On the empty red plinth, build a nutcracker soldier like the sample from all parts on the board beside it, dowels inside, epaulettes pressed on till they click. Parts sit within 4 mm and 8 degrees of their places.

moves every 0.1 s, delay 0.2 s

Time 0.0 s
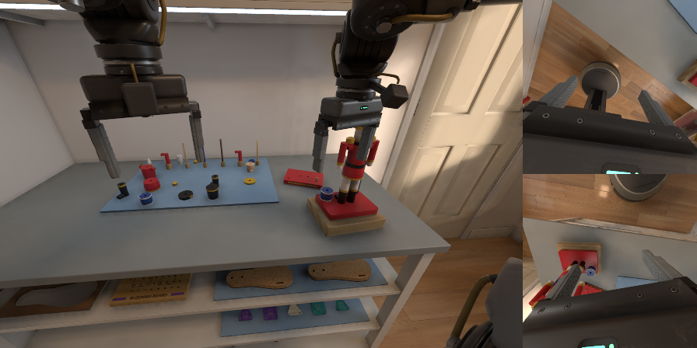C529 R540547343500600500410500455110e588482302 L459537321500600500589500545110e445477246 E474529

hold
R500498500 L500498500
R500494500e500494500 L500494500e500494500
R500488500e500488500 L500488500e500488500
R500482499e501482501 L500482500e500481500
R500477499e500478500 L500477499e500478500
R500473500e498475498 L500473499e501477500
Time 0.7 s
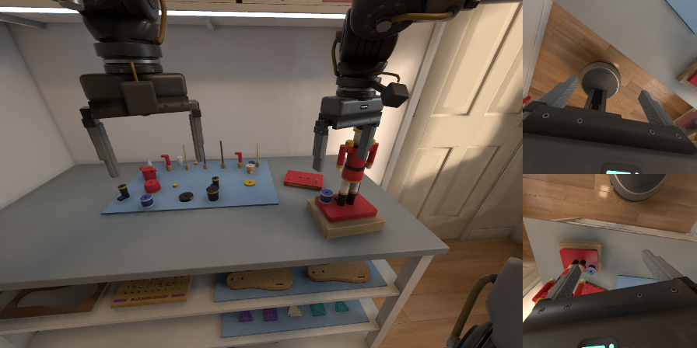C529 R540547343500600500410500456110e588483301 L459537321500600500590500545110e445478246 E474529

R500473500e497475497 L500473500e501477500
R500476500e499477499 L500476500e501478500
R499477500e500478500 L499478500e500478500
R500478500e500478500 L500478500e500478500
R500477500e499477499 L500477500e500478500
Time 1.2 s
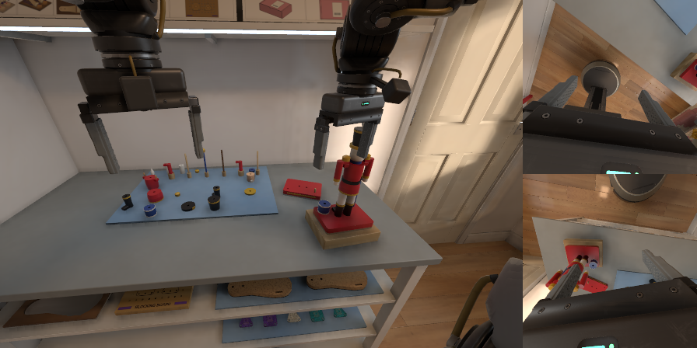C529 R540545343500600500410500455110e587481301 L459535321500600500589500545110e445477246 E474529

R500479499e500478500 L500479499e500478500
R499478499e500478500 L500478499e500478500
R500478500e500478501 L500478500e500478500
R500477501e500478500 L500477500e500477500
R500478500e500478501 L500478500e500477500
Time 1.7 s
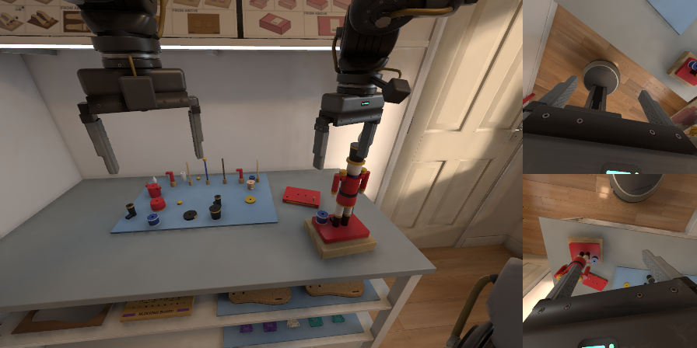C529 R540545343500600500410500456110e587481301 L459535321500600500590500545110e445477246 E474529

R500479499e501479501 L500479500e499478500
R500479499e501479500 L499479500e500478500
R500478500e500478500 L499478500e500478500
R500478500e500478500 L500478499e500478500
R500479500e500479501 L500479499e499478500
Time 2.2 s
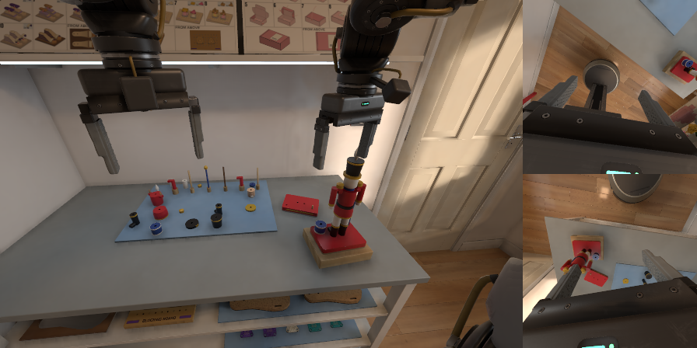C529 R540545343500600500410500456110e587482301 L459535321500600500590500545110e445478246 E474529

R500482500e502480502 L500483500e499479501
R500487500e503484503 L500487500e498481501
R500493500e502491502 L500493500e499489501
R500498500
hold
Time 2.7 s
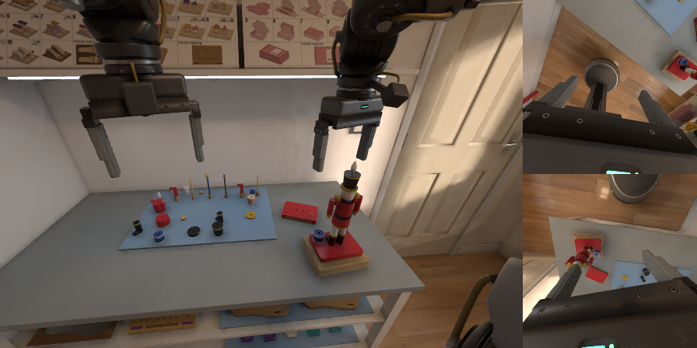C529 R540547343500600500410500456110e588483302 L459537321500600500589500545110e445477246 E474529

hold
hold
hold
B502500503
B505500511
B510500521
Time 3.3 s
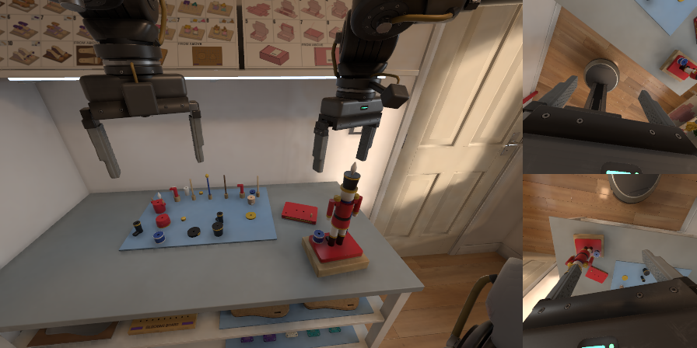C529 R540547343500600500410500456110e588482302 L459537321500600500589500545110e445477246 E474529

R497500502 B515500532
B520501541
L496501502 B524501550
B528501557
R498500500 B531502563
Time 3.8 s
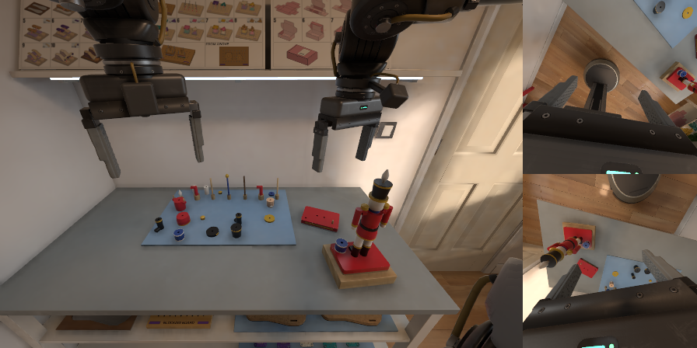C529 R539547343500600500410500456110e590482299 L459537321500600500589500545110e445477246 E474529

L499500499 B534502570
B536502573
B538503577
R498499500 B539503580
B539503579
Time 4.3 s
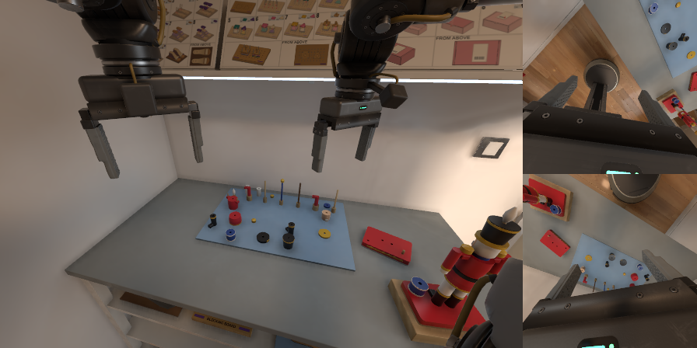C529 R539547343500600500410500455110e587482302 L458537321500600500589500545110e444477246 E474529

B539503579
B538503578
B537503575
B535503570
B533502566
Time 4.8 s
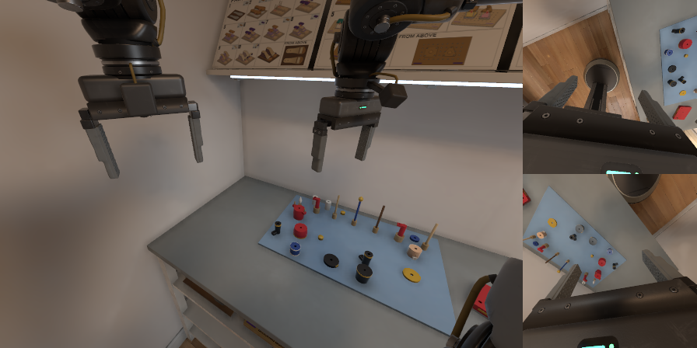C529 R539547343500600499410500456110e591482298 L459537321500600500589500545110e446477246 E474529

B530502558
B525502551
B521501544
R502499497 B517501534
B512501525
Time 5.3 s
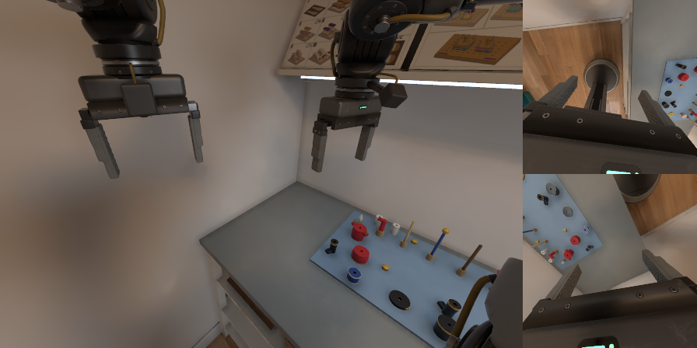C529 R539547343500600499410500456110e590482299 L459537321500600500589500545110e446477245 E474529

L502499499 B508501516
R503500499 L503499499
hold
hold
hold
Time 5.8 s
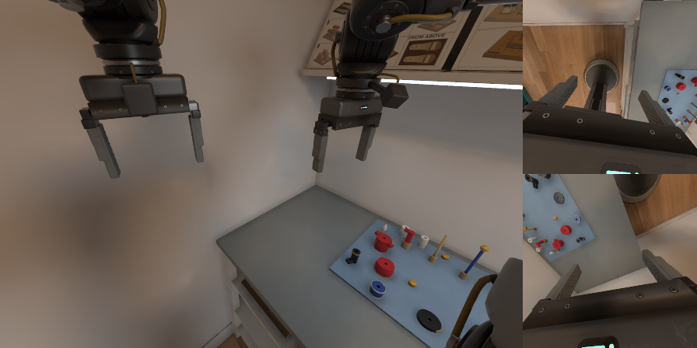C529 R540547343500600499410500456110e588482301 L459537321500600500589500545110e445477246 E474529

hold
hold
R499500500
hold
hold
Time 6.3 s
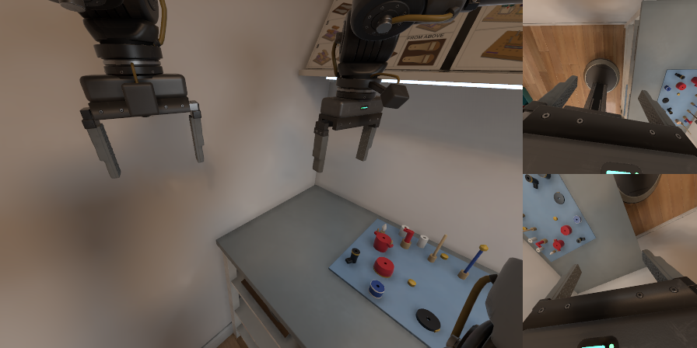C529 R540547343500600500410500456110e588482302 L459537321500600500589500545110e445477246 E474529

B500500500 E497500
E481500
E453499
E418499
E387498
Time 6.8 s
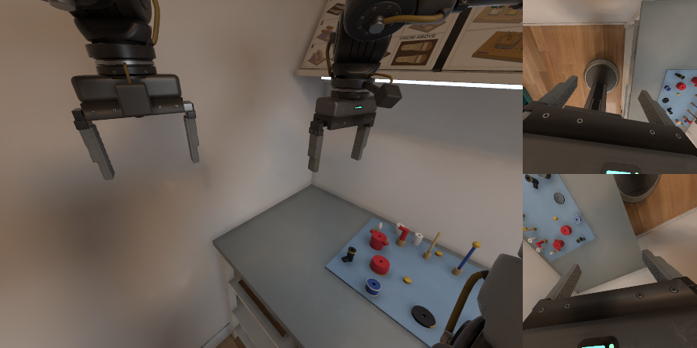C529 R537547344500600500411500454110e587482303 L457537320500600500589500546110e444477245 E473529

E367498
E359498
E367499
E387499
E419499
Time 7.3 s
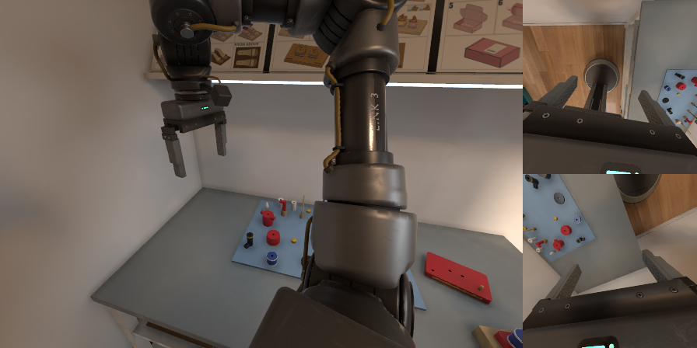C528 R468547346500600500451500413110e531482339 L413537283500600500549500587110e443477213 E440528

hold
hold
hold
hold
hold
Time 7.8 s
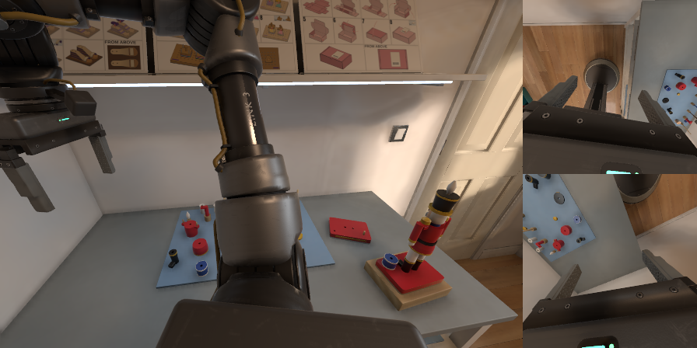C528 R421547323500600500491500400110e482482342 L398537242500600500509500600110e455477191 E415528

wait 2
R503511505500500500495e505502504
R506523510500501500486e508507513
R510534516
R512541520500502500474
R514550524500502500500
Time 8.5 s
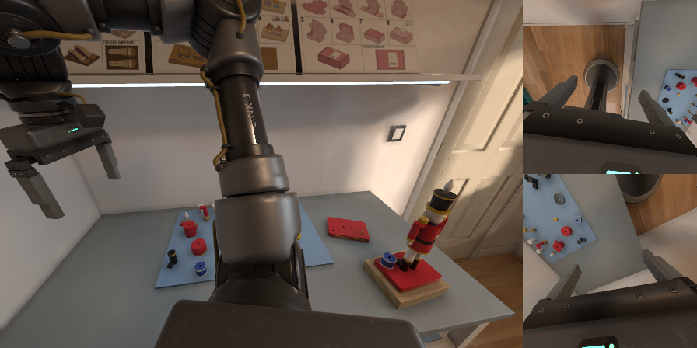C528 R423553325500600500491500400110e483483345 L398537242500600500508500600110e455477191 E415528

R515555526500503500462
R516559526500503500500e507531533
R516559526500504500470e508530529
R517559527500504501500
R517558527500504501492
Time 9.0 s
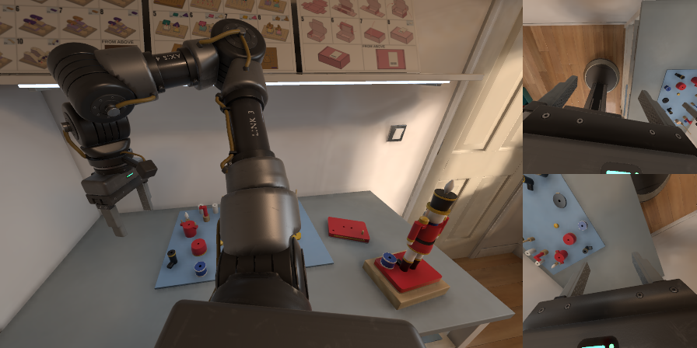C528 R430580337501600500486500401068e486497361 L398537242500600500508500600110e455477191 E415528

R517559527500503500500
R516559527501504500500e505536523
R516559527501504500500e506536520
R516558527501504500500e509542520
R516558525500503500500e511549520
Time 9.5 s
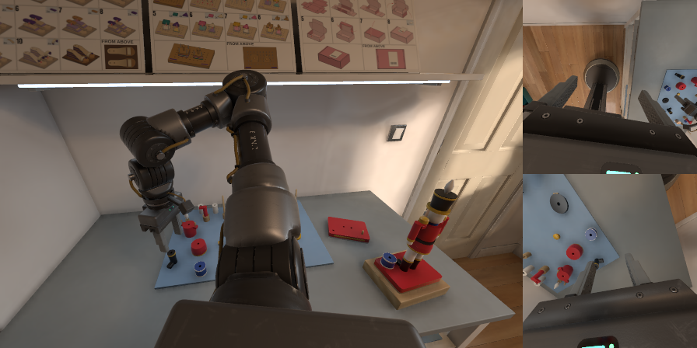C528 R438610351500600500479500402053e489517376 L398537242500600500508500600110e455477190 E415528

R515556524500502500500
R511552519501502500500
R508546514501502500500
R504534507
R501524502
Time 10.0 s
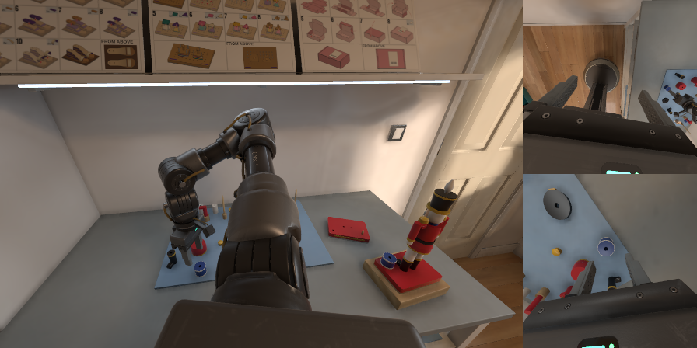C528 R445638362500600500475500403053e494539384 L398537242500600500508500600110e455477190 E415528

R500514500
R500508500
hold
hold
hold
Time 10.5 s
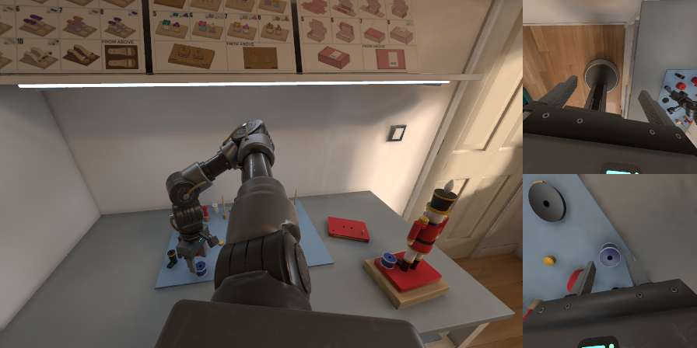C528 R446648364500600500474500403053e493547386 L398537242500600500508500600110e455477191 E415528

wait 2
R501510500
R501519499
R501522499
R500517499500500501460
R500510500500500501460
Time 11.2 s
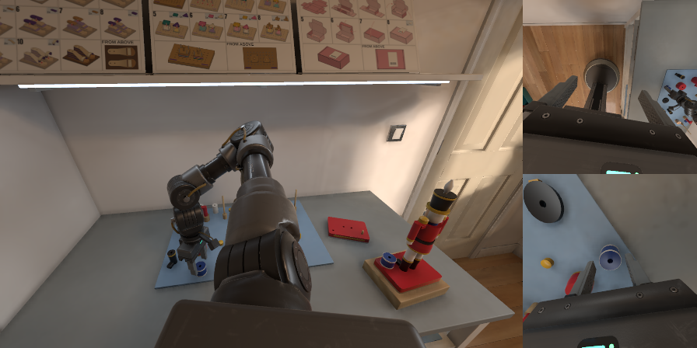C528 R446651364500600500474500403053e491549386 L398537242500600500508500600110e455477191 E415528

R500503499500500500460
R500500499500500500462
R500498500
R500490500
R500480500
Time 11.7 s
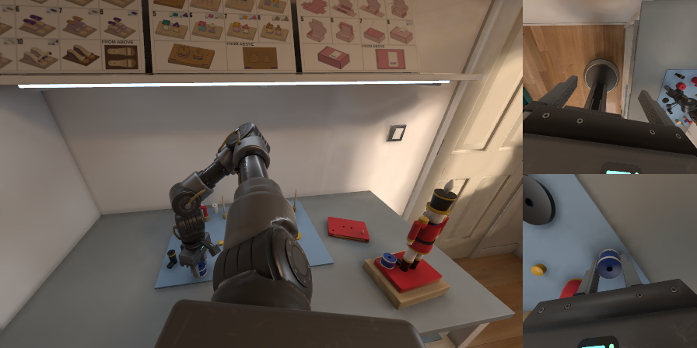C528 R446656363500600500474500403036e489550386 L398537242500600500508500600110e455477191 E415528

R502471500
R504466500
R510464502e516471496
R516465505500501499500e516455492
R527467509500502499500e525447487
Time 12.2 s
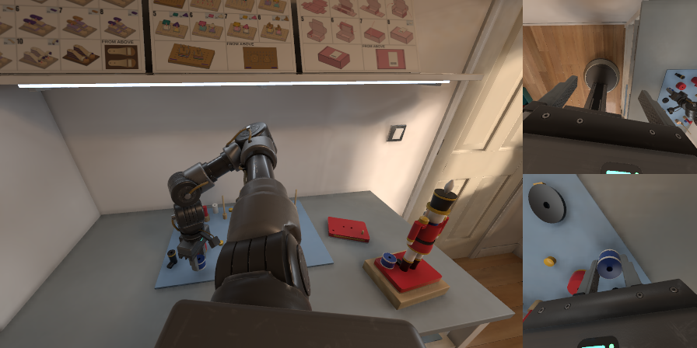C528 R447646363499600500474500403036e496549386 L398537242500600500508500600110e455477191 E415528

R539469512500502499500e535445481
R552473516500503499500e544446475
R560479518499503499500e549454472
R565485521499503499500e550463471
R568490523499503498500
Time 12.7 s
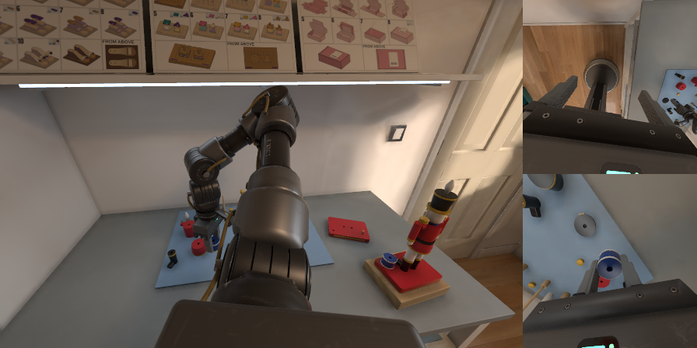C528 R460631368500600500472500404036e510523379 L398537242500600500508500600110e455477191 E415528

R569494525500504498500
R568497526500504498500
R568500528500504498500
R568502529500504498500
R567503530500504499500e520497486
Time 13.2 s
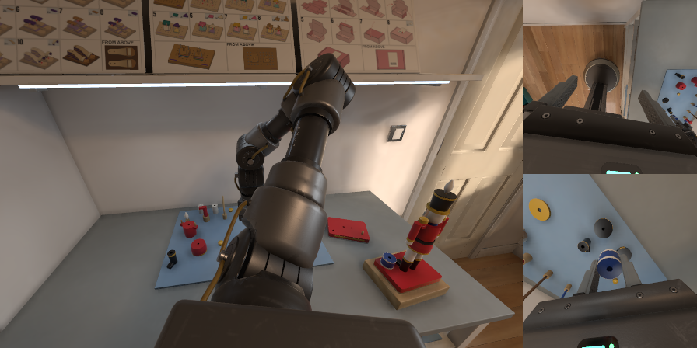C528 R495625380502600499466500406036e534510365 L398537242500600500508500600110e455477191 E415528

R566504531500503499500
R564506533501503499500
R563508534501503499500
R561509535501503500500
R560510537501503500500
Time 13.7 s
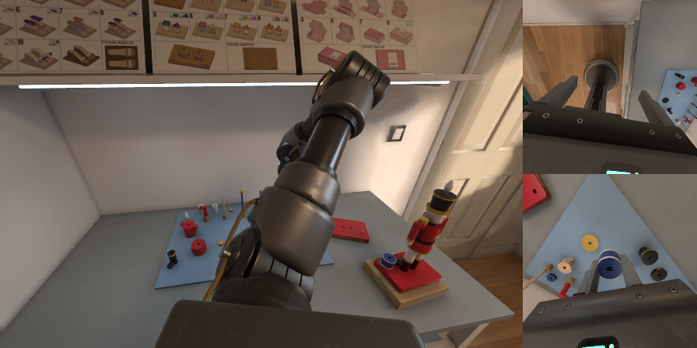C528 R529627396503600498460500408036e545510358 L398538242500600500508500600110e455477191 E415528

R560511538
R559512539501502500500
R558512538501502501500
R557513537501502501500
R557512528501502501500
